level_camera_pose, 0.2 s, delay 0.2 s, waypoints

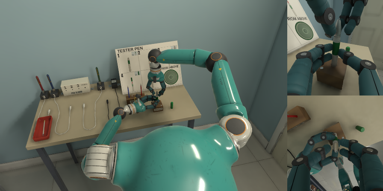R 32 737 946, 1 100 1, 98 -1 -20, 17, tips 0 -18 145, 12 17 147, -12 17 147. L 27 792 946, 87 5 50, 50 0 -87, 8, tips 0 13 145, 12 -11 147, -12 -12 146. Base. Camera 863, -4 62 78, 100 6 0
R508684487501600501598499480017t500500500i500500500m500500500 L507698486587505550550500413008t500500500i500500500m500500500 B500500500

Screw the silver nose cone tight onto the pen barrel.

R508684486501600501579499561017m500501501 L507698486586505550550500414000t500486494i500513495m500510496 B500501500
